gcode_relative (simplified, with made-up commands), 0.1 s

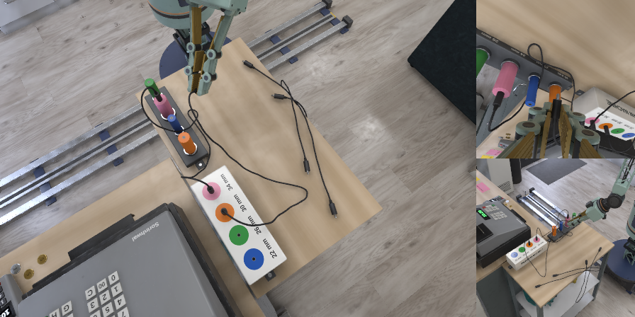R 660 -224 177, 38 -56 -73, 87 50 8, 12. Camera 1031 -327 705, -30 14 -94, 54 84 -4

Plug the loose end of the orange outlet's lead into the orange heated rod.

G91 G1 X9.0 Y-6.3 Z-0.8 A-4.3 B-1.0 C-3.0 S0.0
